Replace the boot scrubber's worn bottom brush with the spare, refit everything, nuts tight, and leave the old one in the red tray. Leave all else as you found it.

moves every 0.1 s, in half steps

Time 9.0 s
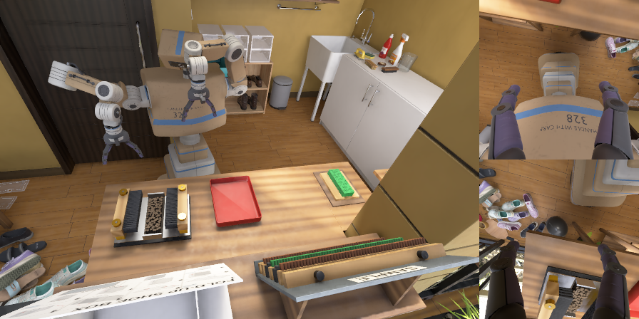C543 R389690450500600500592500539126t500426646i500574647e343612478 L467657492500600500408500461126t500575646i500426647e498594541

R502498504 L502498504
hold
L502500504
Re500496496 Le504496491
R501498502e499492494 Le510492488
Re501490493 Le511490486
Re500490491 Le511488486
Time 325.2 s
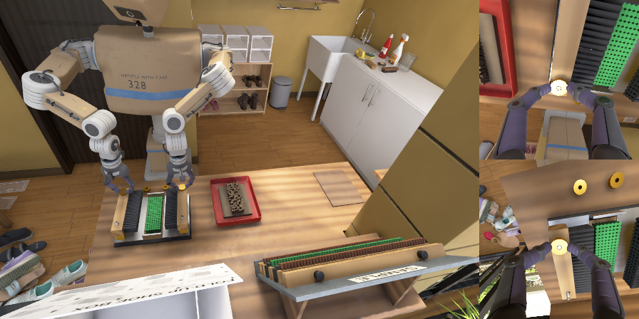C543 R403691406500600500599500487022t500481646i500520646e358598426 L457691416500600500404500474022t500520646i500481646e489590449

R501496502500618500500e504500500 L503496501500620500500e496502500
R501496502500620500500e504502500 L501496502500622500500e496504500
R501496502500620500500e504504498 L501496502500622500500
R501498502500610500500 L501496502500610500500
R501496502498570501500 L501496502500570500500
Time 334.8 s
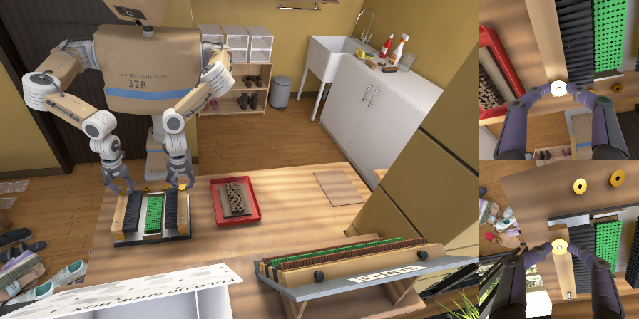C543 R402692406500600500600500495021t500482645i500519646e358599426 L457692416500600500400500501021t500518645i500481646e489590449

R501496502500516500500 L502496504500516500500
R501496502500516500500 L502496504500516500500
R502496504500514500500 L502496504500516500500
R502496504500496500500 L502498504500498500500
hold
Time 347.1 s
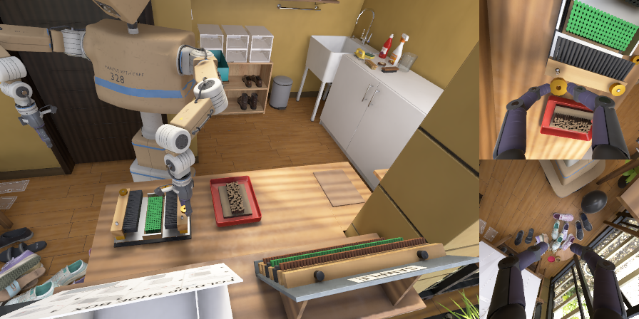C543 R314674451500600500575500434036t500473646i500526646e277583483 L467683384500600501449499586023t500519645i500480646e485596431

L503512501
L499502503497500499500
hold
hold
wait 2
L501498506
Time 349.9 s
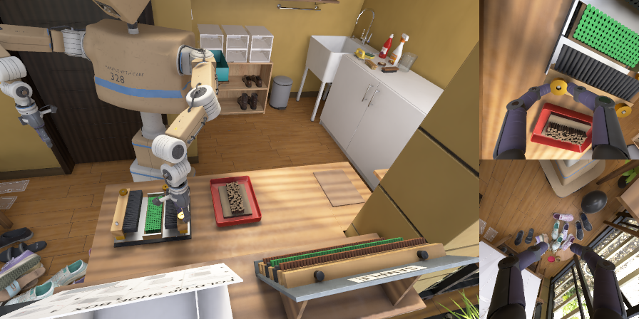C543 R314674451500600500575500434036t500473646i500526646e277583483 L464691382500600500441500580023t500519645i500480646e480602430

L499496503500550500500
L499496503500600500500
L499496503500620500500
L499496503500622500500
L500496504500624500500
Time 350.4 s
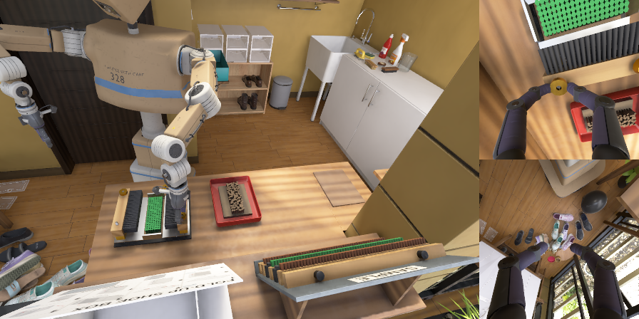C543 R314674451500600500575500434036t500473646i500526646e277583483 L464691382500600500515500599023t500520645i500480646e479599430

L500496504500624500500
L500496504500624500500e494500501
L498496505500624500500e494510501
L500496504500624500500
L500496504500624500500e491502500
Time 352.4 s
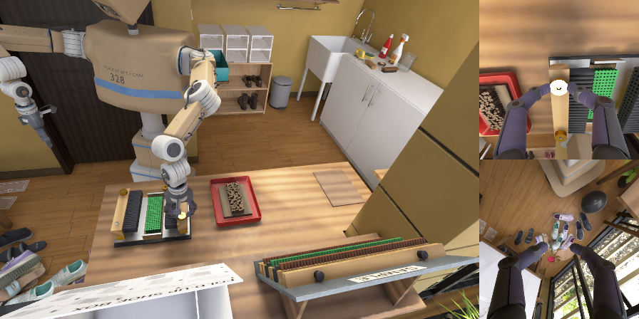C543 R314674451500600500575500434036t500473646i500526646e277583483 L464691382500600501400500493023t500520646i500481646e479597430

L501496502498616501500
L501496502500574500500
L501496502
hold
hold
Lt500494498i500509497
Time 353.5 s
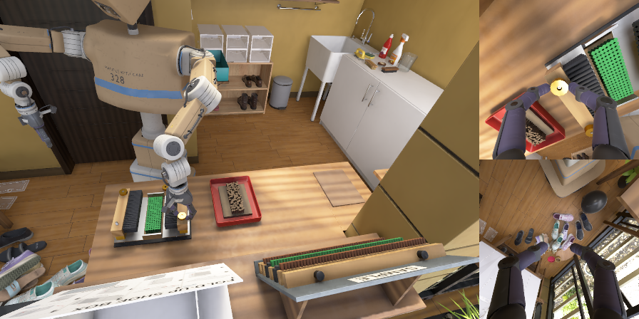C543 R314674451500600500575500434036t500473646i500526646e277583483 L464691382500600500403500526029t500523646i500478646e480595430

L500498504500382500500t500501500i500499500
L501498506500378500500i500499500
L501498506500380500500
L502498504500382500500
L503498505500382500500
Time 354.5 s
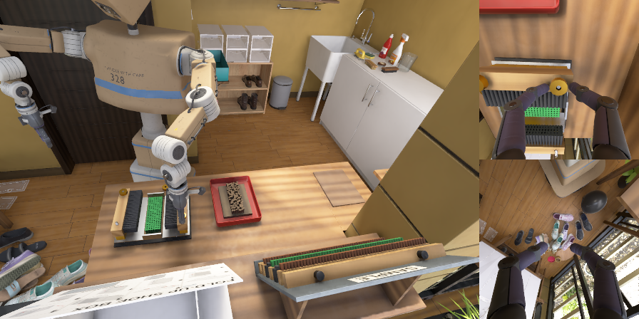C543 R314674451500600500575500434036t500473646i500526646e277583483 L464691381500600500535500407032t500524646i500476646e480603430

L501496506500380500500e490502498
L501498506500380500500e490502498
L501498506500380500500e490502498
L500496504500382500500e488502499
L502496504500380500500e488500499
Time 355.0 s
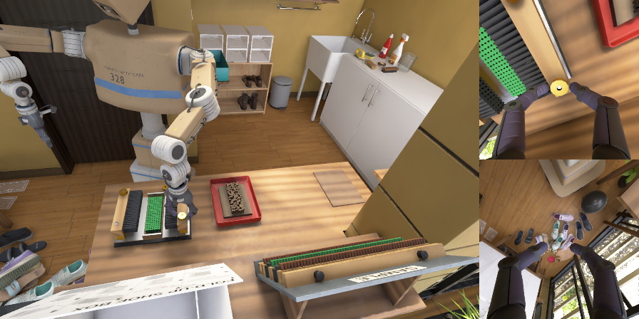C543 R314674451500600500575500434036t500473646i500526646e277583483 L464691382500600500599500490033t500525646i500476646e479602430

L502496504500380500500
L501496506500382500500e490504498
L502498508500380500500
L503498505500380500500e491502500
L501500506500380500500e490500498
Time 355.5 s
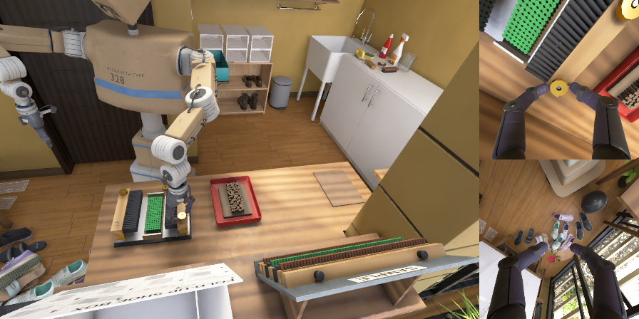C543 R314674451500600500575500434036t500473646i500526646e277583483 L464691382500600501554500584033t500525646i500476646e479603430

L500496504499378498500
L500496504499378498500e491504500
Re503498496 L501496506498382501500
L503496505498388501500
L503496505500428500500
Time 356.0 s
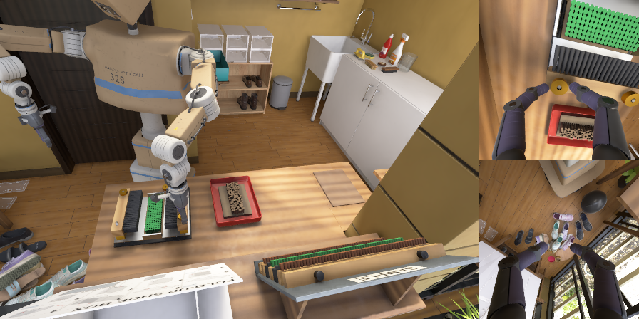C543 R314674451500600500575500434036t500473646i500526646e277583483 L464690381500600500451500587033t500525646i500476646e479603430

L501500506500472500500
hold
hold
L500498504500502500500t500495500i500504500
L500498504500504500500
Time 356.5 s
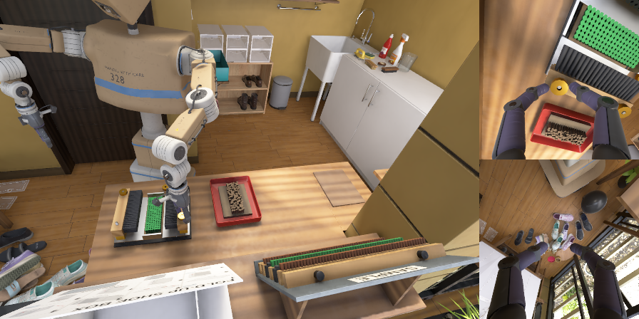C543 R314674451500600500575500434036t500473646i500526646e277583483 L464691381500600500441500581029t500523646i500477646e479604430

L501498506500506500500t500495500i500504500
L501496506500508500500t500501500i500504500
L503496505500514500500t500497499i500503499
L503498505500528500500t500492497i500510496
L501498506500564500500t500487496i500517494
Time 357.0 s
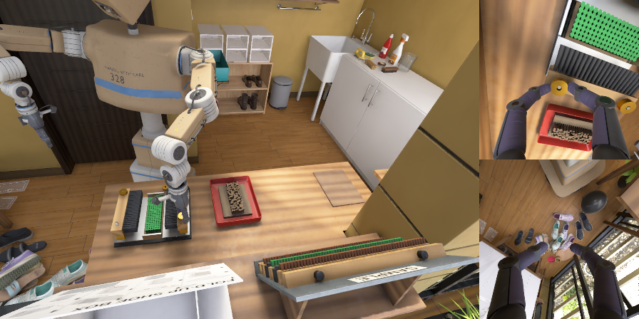C543 R314674451500600500575500434036t500473646i500526646e277583483 L464691382500600500451500587024t500521646i500480646e479604430

L500496504500598500500t500487495i500518493
L502496504500614500500
L502496504500618500500t500487495i500518493
L502496504501618502500
L500496504501618502500
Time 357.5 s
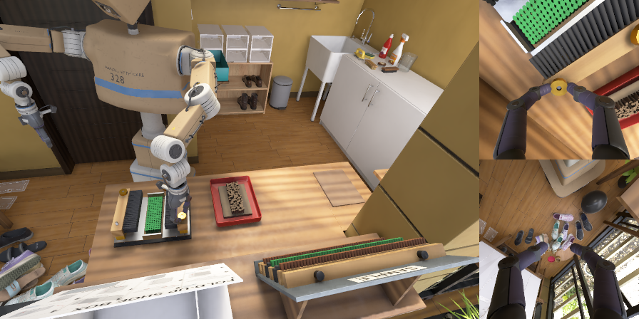C543 R314674451500600500575500434036t500473646i500526646e277583483 L464691382500600500548500588022t500520646i500481646e479600430

L500496504500616500500
L502496504500618500500e490494498
L502496504500622500500e492500497
L500496504500620500500e493504499
L500496504500618500500
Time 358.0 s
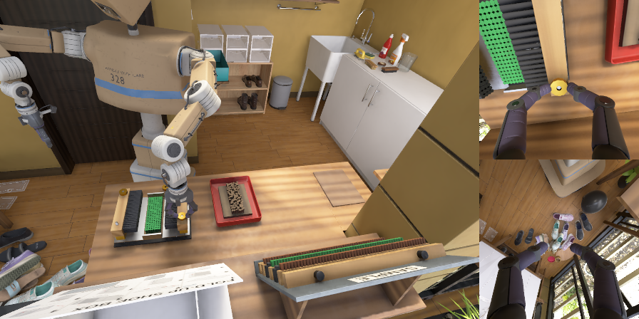C543 R314674451500600500575500434036t500473646i500526646e277583483 L464691382500600500600500498022t500520646i500481646e479598430

L502496504500618500500e491506500
L500496504500618500500
L502496504500618500500e491502500
L500496504500618500500e492506497
L500496504500618500500
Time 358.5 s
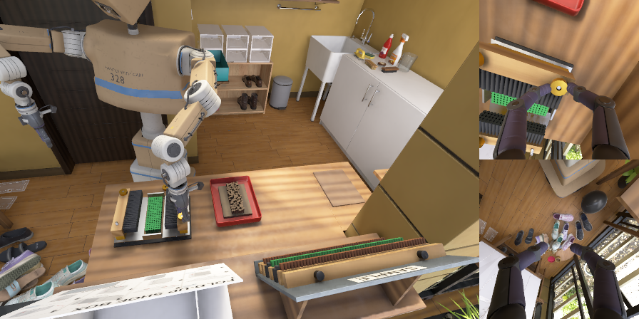C543 R314674451500600500575500434036t500473646i500526646e277583483 L464691382500600500544500410022t500519646i500481646e479598430

L500496504500618500500e492504497
L500496504500620500500e493510499
L502496504500618500500
L502496504500620500500e492504502
L500496504500618500500
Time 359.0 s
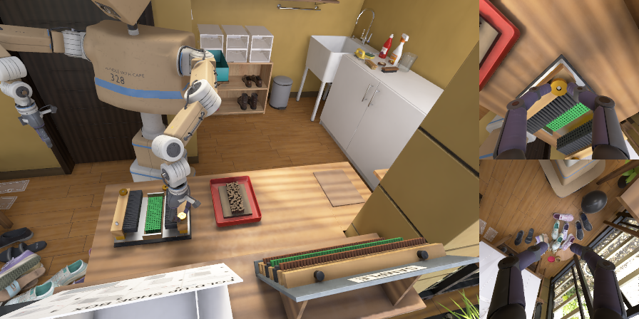C543 R314674451500600500575500434036t500473646i500526646e277583483 L464691382500600500441500420022t500519646i500481646e479598430

L502496504500620500500e492508497
L502496504500622500500
L502496504500618500500e493504499
L500496504500620500500
L502496504500612500500
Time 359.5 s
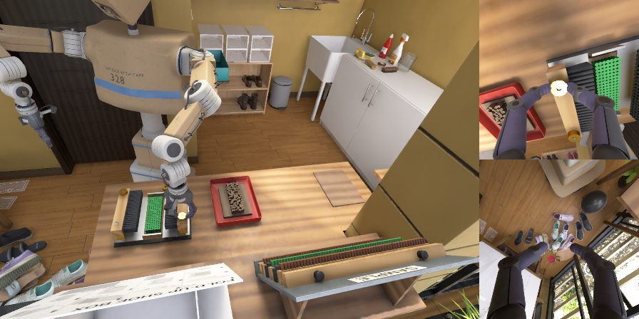C543 R314674451500600500575500434036t500473646i500526646e277583483 L464691382500600500401500516022t500519645i500481646e480597430

L502496504500572500500
L502496504500526500500
hold
L502496504500500500500
hold
Lt500490497i500514496
L502496504500498500500t500497499i500505499
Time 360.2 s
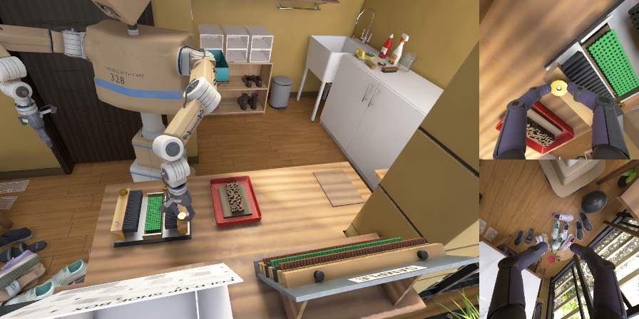C543 R314674451500600500575500434036t500473646i500526646e277583483 L464691382500600500411500546022t500520646i500481646e479596430

L502496504500494500500t500501500i500499500
L502496504500490500500t500503500i500497500
L502498504500480500500
L500498504500442500500
L501498506500402500500
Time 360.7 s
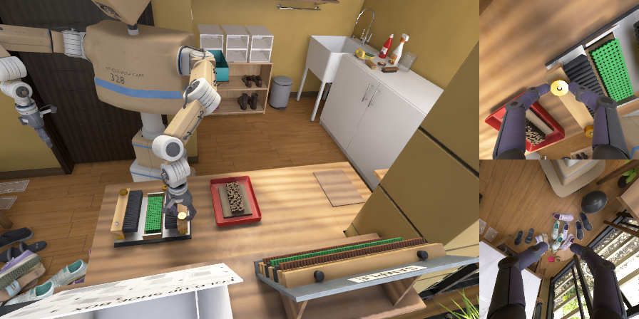C543 R314674451500600500575500434036t500473646i500526646e277583483 L464691381500600500403500525029t500523646i500478646e479597430

L501498506500384500500
L500498504500378500500
L502496504500380500500t500501500i500499500
L501498506500382500500
L501498506499378498500
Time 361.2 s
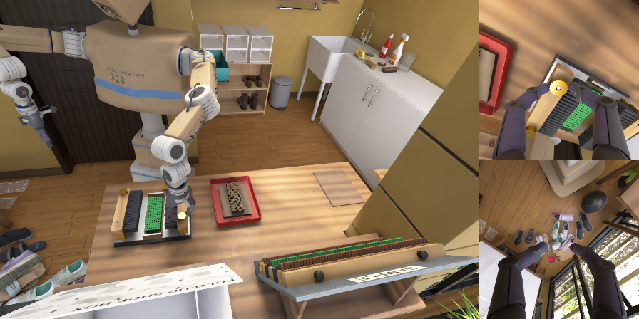C543 R314674451500600500575500434036t500473646i500526646e277583483 L464691381500600500433500426031t500524646i500477646e479602430

L501498506499378498500e488510499
L501498506500382500500t500501500e491500500
L502496504500378500500
L500496504500380500500e488502499
L501496506500380500500i500499500
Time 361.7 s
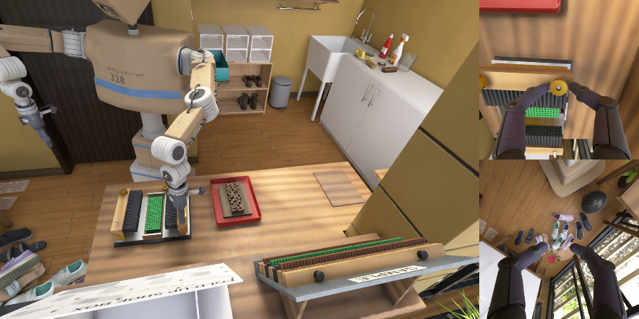C543 R314674451500600500575500434036t500473646i500526646e277583483 L464691381500600500537500407032t500525646i500476646e479603430

L501496506500378500500e494498501
L501498506500380500500
L503496505500382500500e491502500
L501498506500380500500e491502500
L500498504500380500500e491498500
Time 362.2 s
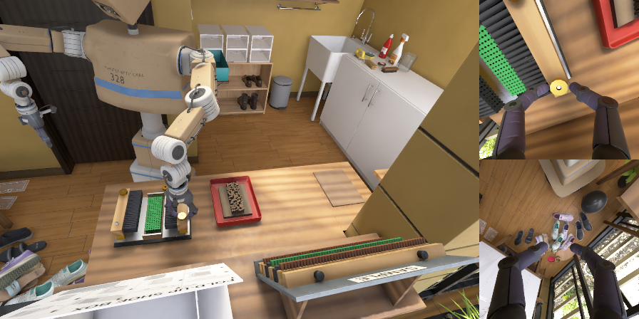C543 R314674451500600500575500434036t500473646i500526646e277583483 L464691381500600500600500492033t500525646i500476646e479603430

L501498506500380500500
L501496506500380500500e491506500
L503496505500378500500e491502500
L500498504500376500500e488500499
L500498504499378498500
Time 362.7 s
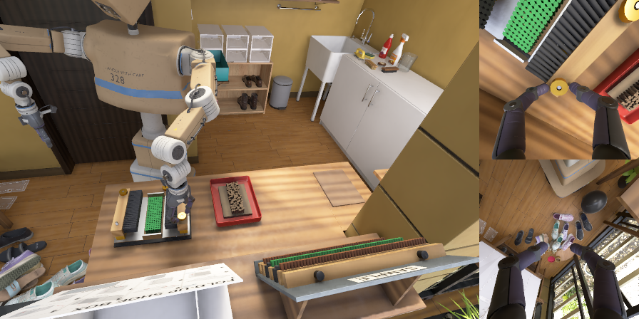C543 R314674451500600500575500434036t500473646i500526646e277583483 L464691382500600500552500586033t500525646i500476646e479603430

L502496504499378498500e491500500
L501498506500380500500
L501496506498380501500
L501496506498386501500
L504498507500428500500
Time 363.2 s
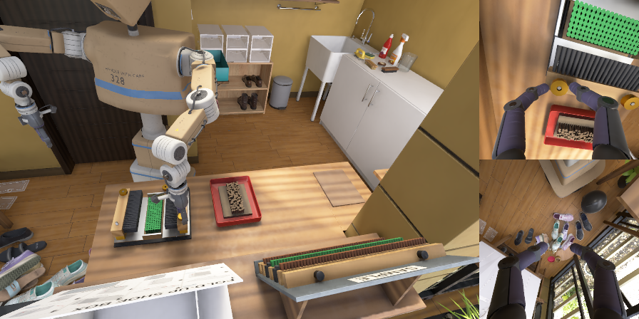C543 R314674451500600500575500434036t500473646i500526646e277583484 L464691381500600500447500585033t500525646i500476646e480605430

L503498505500474500500
L500498504
hold
Lt500495500i500505500
L501496506500502500500
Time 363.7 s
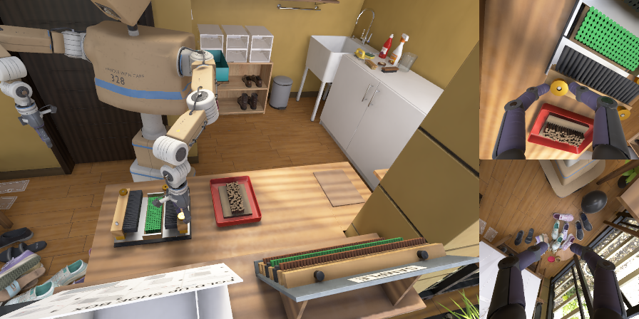C543 R314674451500600500575500434036t500473646i500526646e277583483 L464691381500600500438500578028t500523646i500478646e479606430

Lt500495500
L502496504500504500500t500498499i500503499
L502496504500508500500t500493498i500511497
L501496506500516500500t500488496i500517494
L501498506500528500500t500486495i500519493
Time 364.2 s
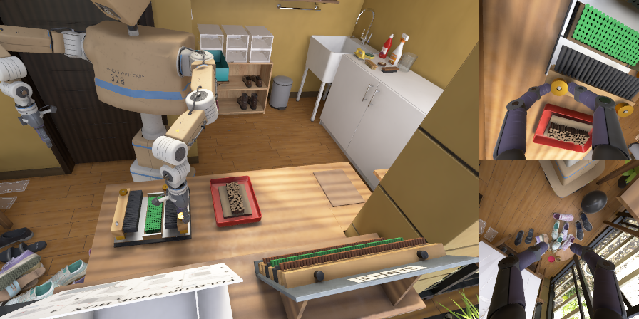C543 R314674451500600500575500434036t500473646i500526646e277583483 L464691381500600500446500584025t500521646i500480646e479605430

L503498505500562500500t500487496i500517494e491488500
L503496505500598500500t500492497i500510497
L503496505500616500500t500493498
L503496505500618500500t500491497i500511496
L502496504500620500500t500489497i500513496
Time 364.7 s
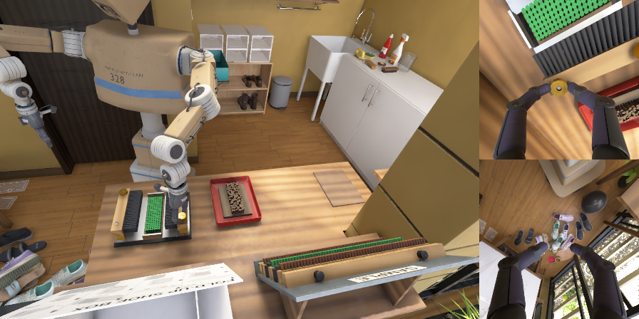C543 R314674451500600500575500434036t500473646i500526646e277583483 L464691382500600500535500594025t500521646i500480646e480601430

L502498504500622500500t500488496i500516495
L502498504500618500500t500487496i500517494
L500496504500620500500t500486495i500519493
L500496504500620500500t500487495e493500499
L500496504500622500500
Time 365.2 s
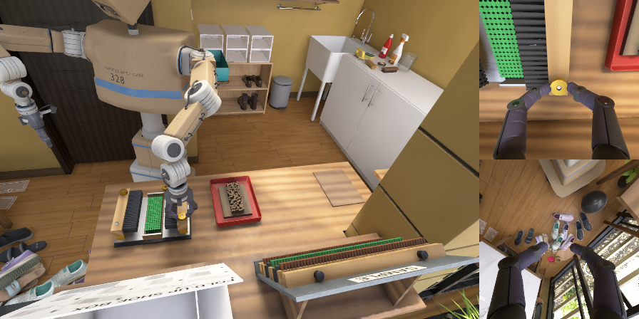C543 R314674451500600500575500434036t500473646i500526646e277583483 L464691382500600500599500511023t500520646i500480646e480598430

L500498504500618500500e493506499
L500496504500620500500e491510500
L500496504502620499500
L500498504502620499500e486502498
L501496506500618500500e496506497
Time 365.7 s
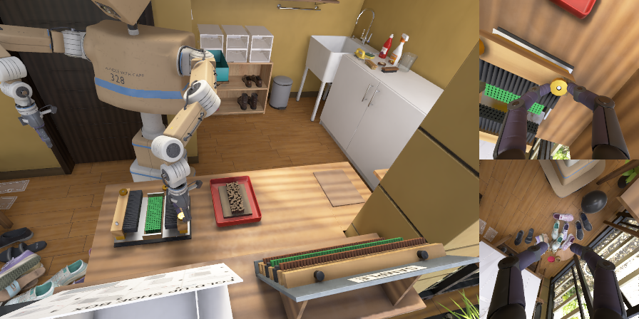C543 R314674451500600500575500434036t500473646i500526646e277583483 L464691382500600500555500417023t500520646i500480646e479598430

L503496505500620500500
L502498504500620500500e489504496
L500496504500622500500
L502496504500622500500e492506497
L502498504500622500500e492510497
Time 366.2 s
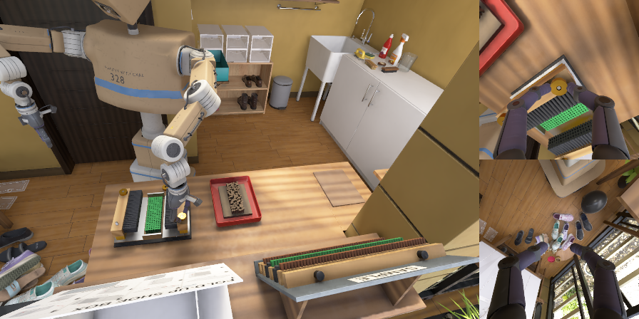C543 R314674451500600500575500434036t500473646i500526646e277583483 L464691382500600500451500413023t500520646i500480646e479598430

L502498504500620500500e493508499
L502496504500620500500e492504497
L502496504500620500500e493504499
L502498504500620500500
L502496504500618500500
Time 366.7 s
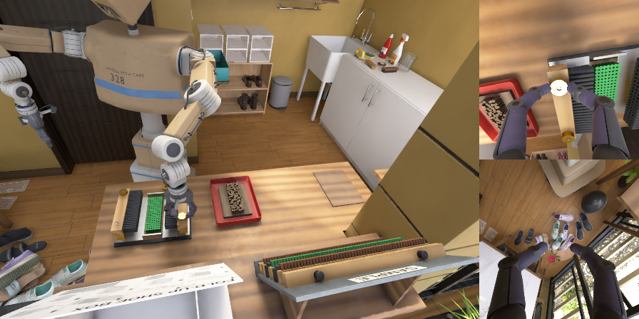C543 R314674451500600500575500434036t500473646i500526646e277583483 L464691382500600500400500505023t500520646i500480646e479598430

L502496504500612500500
L502496504500572500500
L502496504501528502500
hold
hold
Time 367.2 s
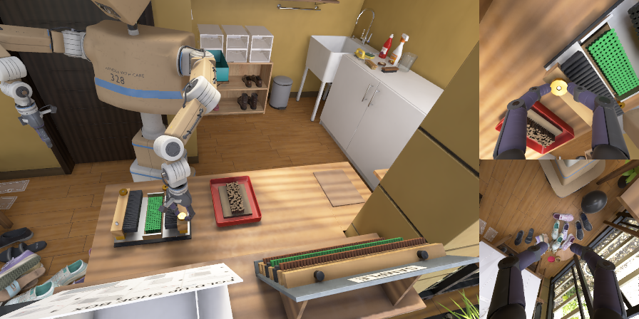C543 R314674451500600500575500434036t500473646i500526646e277583483 L464691382500600500411499547023t500520646i500480646e479595430

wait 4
L504496503
hold
hold
L502496504499498498500t500493498i500510497
L502496504499496498500t500499500i500500501
L502496504500490500500t500502500i500498500
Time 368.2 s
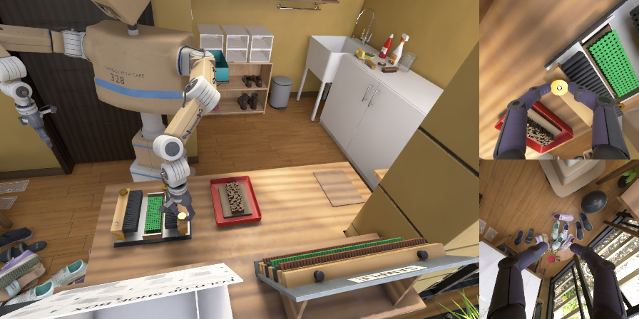C543 R314674451500600500575500434036t500473646i500526646e277583483 L464691382500600500410500544026t500522647i500479647e479595430

L502496504500478500500t500503500i500496500
L502498504500442500500i500497499
L500498504498404501500
L500498504498384501500
L500498504500382500500
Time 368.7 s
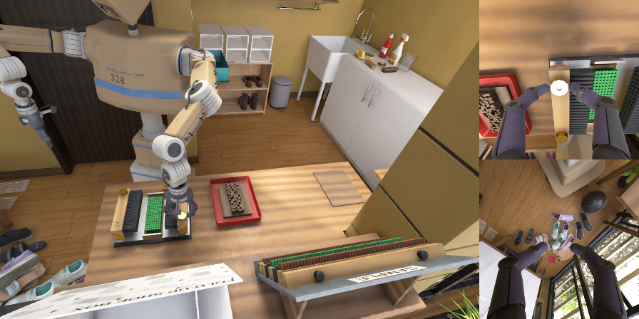C543 R314674451500600500575500434036t500473646i500526646e277583483 L464691381500600500404500473031t500524646i500476646e480598430

L502498504500380500500
L500496504500380500500
L501498506500380500500
L501498506500382500500
L503498505500378500500t500501500e488510499
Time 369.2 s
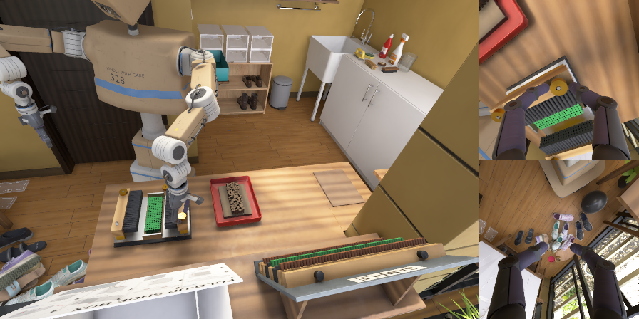C543 R314674451500600500575500434036t500473646i500526646e277583483 L464691381500600500493500400032t500524646i500476646e480603430

L501498506500380500500e490500498
L500496504500382500500
L500496504500382500500e488502499
L501496506500380500500
L501496506500378500500e492500497
